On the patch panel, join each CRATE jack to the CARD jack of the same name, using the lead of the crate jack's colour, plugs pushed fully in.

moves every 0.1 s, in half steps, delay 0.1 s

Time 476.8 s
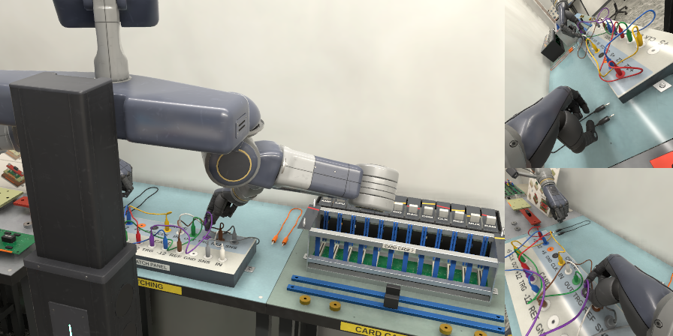C523 R474681569451586484479507598000t513539624i517558625m506545563r490543556l478542551e563622501 L402688621500600500405500531006t517468607i518438608m506456574r490460566l478461559e336624570

R499508499
R500508497
R500508497
R500508497
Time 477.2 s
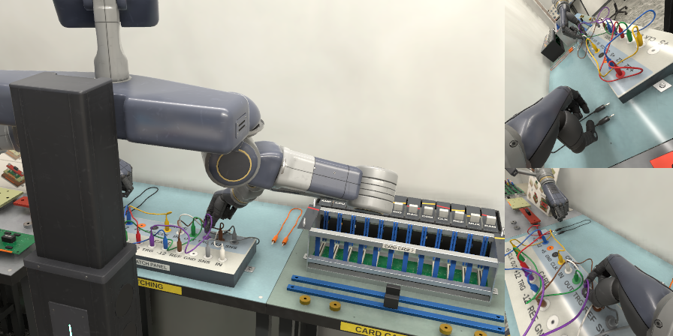C523 R473682569451586484479507598000t513539624i517558625m506545563r490543556l478542551e563624501 L402688621500600500405500531006t517468607i518438608m506456574r490460566l478461559e336624570

R501506499
R501506499
hold
hold
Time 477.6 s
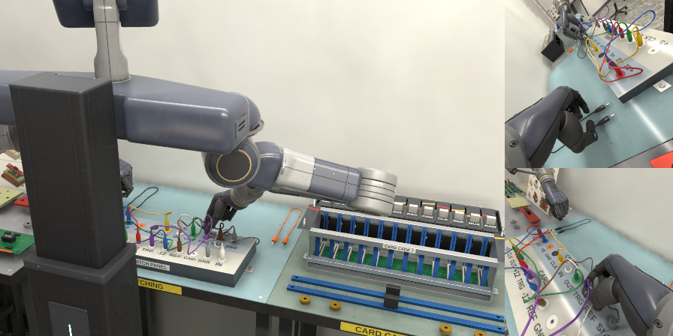C523 R473684569451586484479506598000t514539624i517558625m506545563r490543556l478542551e563624501 L402688621500600500405500531006t517468607i518438608m506456574r490460566l478461559e336624570

hold
R501508499t506533483i506467482
R501514499t506534482i506466481
R499516499i506465480
R500516497t506535481
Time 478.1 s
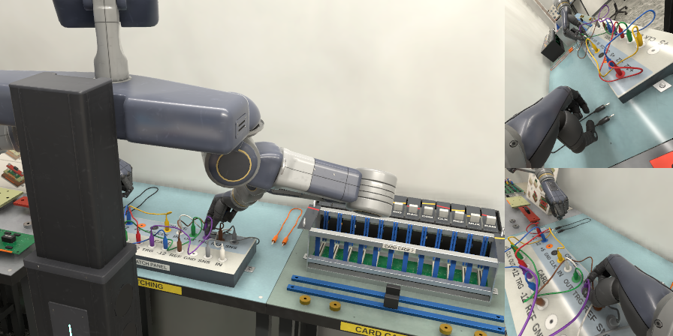C523 R473685569451586484479506598000t514539624i516558625m506545563r490543556l478542551e562625500 L402688621500600500405500531006t517468607i518438608m506456574r490460566l478461559e336624570

R500518497
R500520497 L500500500
R501518499
R501518499
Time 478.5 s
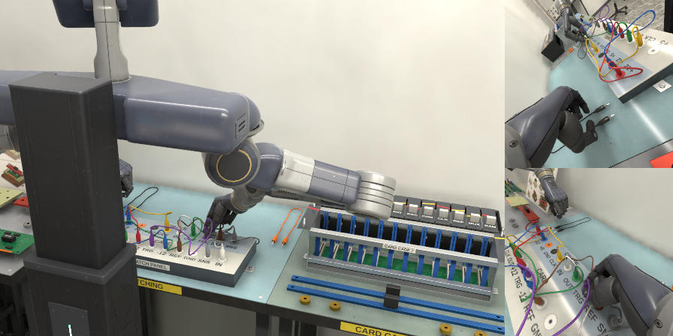C523 R473687569451585484479506598000t514539624i517557625m506545563r490543556l478542551e562626500 L402688621500600500405500531006t517468607i518438608m506456574r490460566l478461559e336624570

hold
R500518497
hold
R500518497
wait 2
R500508497499500499500t505532484i505469483m500500501 L497510492499504496500
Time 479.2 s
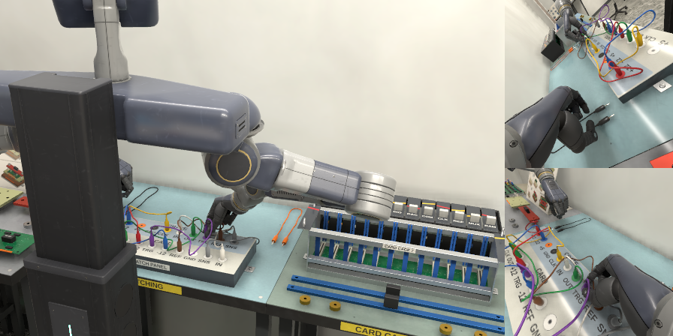C523 R473687569450585484479505598000t514538624i517557625m506545563r490543556l478542551e562626500 L402688621500600500405500531006t517468607i518438608m506456574r490460566l478461559e336624570

R500502497500500500500t503516493i502484493m500500502r500499504l500500502 L494520480497510492500
R499500499t502497499i499502499m500499506r500498508l501497505 L490534470496514490500
Rt502490500i498508500m500499510r500498506l501497507 L489542463496516487500
Rt502489501i498510501l501498506 L492544472496512490500e506526489
